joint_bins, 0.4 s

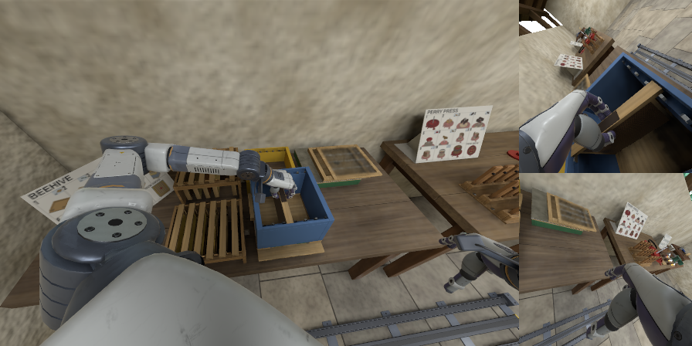R joints 27 43 -20 131 36 -101 41, 480 -240 304, 0 0 -100, 100 0 0, 96, tips 15 -12 123, 24 106 124, 7 107 125, -10 40 66, -22 39 60. L joints 55 67 -76 119 54 -39 11, 495 209 203, 17 2 -99, -67 73 -10, 27, tips 14 -26 124, 23 -68 126, 6 -68 125, -10 -42 58, -22 -41 53. Torso joints 790. Base. Head 36 46. Camera 116 47 743, 57 40 -72, 58 -81 0

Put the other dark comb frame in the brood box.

128 128 128 128 128 128 128 255 128 128 128 128 128 128 128 128 128 128 128 128 128 128 128 133 130 131 132 135 122 127 71 128 128 128 128 128 128 128 128 128 128 129 132 129 130 132 128 128 128 128 128 128
